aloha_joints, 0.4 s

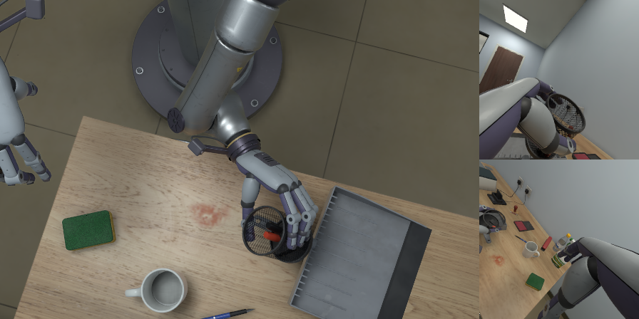R joints -17 10 99 -39 45 32, 527 -247 376, 0 0 -100, 100 0 0, 106, tips 16 -12 136, 28 115 137, 6 116 138, -18 116 134. L joints -25 67 88 43 -87 13, 706 79 182, 95 -7 -30, -24 -77 -59, 73, tips 17 -5 137, 26 -94 138, 5 -96 138, -16 -95 134. Camera 749 14 1093, -20 3 -98, 13 99 0
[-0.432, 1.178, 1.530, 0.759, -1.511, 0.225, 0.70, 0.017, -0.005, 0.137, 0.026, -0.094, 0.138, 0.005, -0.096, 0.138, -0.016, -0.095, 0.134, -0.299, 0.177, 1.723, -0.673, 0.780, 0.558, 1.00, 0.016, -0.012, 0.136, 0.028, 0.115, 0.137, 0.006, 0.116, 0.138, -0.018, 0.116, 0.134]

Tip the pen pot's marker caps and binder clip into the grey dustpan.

[-0.257, 1.104, 1.659, 0.423, -1.430, 0.097, 0.55, 0.018, -0.024, 0.137, 0.025, -0.084, 0.138, 0.005, -0.090, 0.137, -0.016, -0.093, 0.134, -0.300, 0.177, 1.723, -0.674, 0.781, 0.559, 1.00, 0.016, -0.012, 0.136, 0.028, 0.115, 0.137, 0.005, 0.116, 0.138, -0.018, 0.116, 0.134]
